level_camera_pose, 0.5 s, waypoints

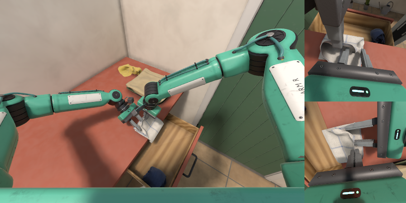R -33 555 383, -17 98 11, -81 -21 55, 2. L -63 590 350, 66 61 -44, -55 0 -83, 33. Base. Head 0 48. Camera 1445, 0 75 67, 100 0 0
R492639346483598511419479555002 L484648337566561456445500417033 B500500500 E500500

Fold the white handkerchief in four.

R492639346483598511419480555000 L483648335566562457446500416014
